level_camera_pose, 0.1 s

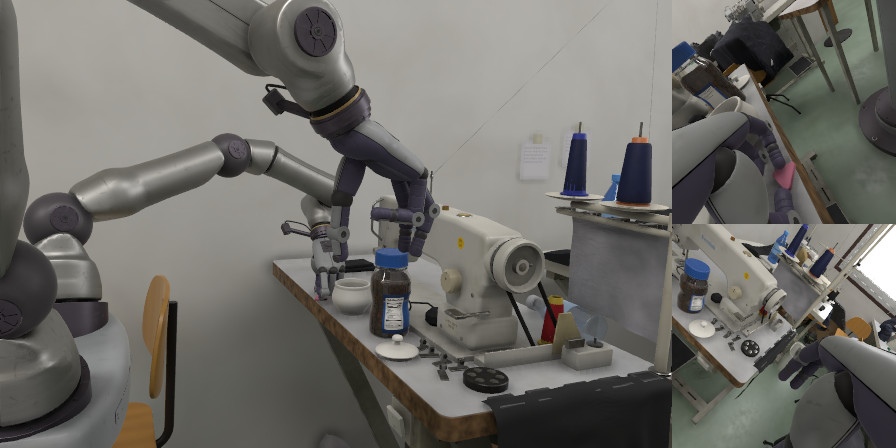R 51 136 655, -1 100 0, 86 1 52, 81, tips 16 3 137, 27 100 138, 6 100 138, -11 30 88. L -22 413 1315, -1 100 0, -30 0 95, 2, tips 17 -32 113, 25 -69 113, 5 -31 80, -11 -28 71. Camera 394, 0 17 99, 100 -2 0
R513534414499600500586501552081t500500500i500500500m500500500r500500500 L495603579499600500470500595002t500500500i500500500m500500500r500500500

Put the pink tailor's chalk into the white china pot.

R513534414499600500586501552080r500500499 L495601578499600500470500595000t501495497i500505499
